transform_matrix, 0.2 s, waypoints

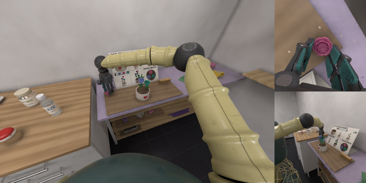R 609 375 43, -2 0 -100, 37 93 -1, 38. Camera 131 21 527, 72 18 -67, 25 -97 0
matrix: -0.928 0.373 -0.015 0.609 0.373 0.928 -0.004 0.375 0.013 -0.009 -1.000 0.043; gripper: 0.038

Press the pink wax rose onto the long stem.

matrix: -0.928 0.373 -0.014 0.610 0.373 0.928 -0.003 0.373 0.012 -0.008 -1.000 0.057; gripper: 0.024
